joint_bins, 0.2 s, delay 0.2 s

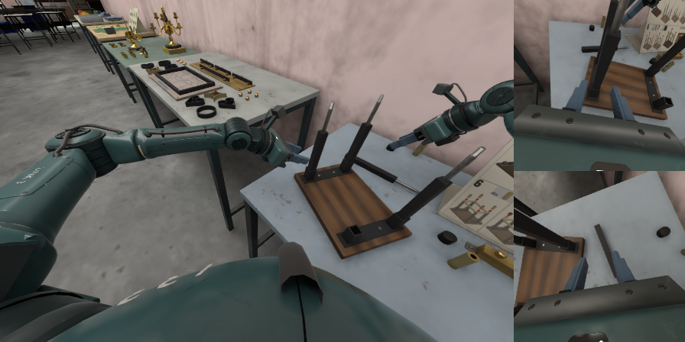R joints 65 51 -46 73 82 -78 -30, 615 -345 162, 42 35 -84, 67 -74 3, 44. L joints 75 35 -85 103 71 -29 8, 517 -44 149, 38 -78 -50, -90 -44 1, 42. Torso joints 275. Base. Head 10 46. Camera 108 14 484, 68 12 -72, 17 -98 0

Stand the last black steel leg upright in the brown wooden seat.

125 114 129 95 132 132 94 103 128 128 128 128 128 128 128 98 128 128 128 128 128 128
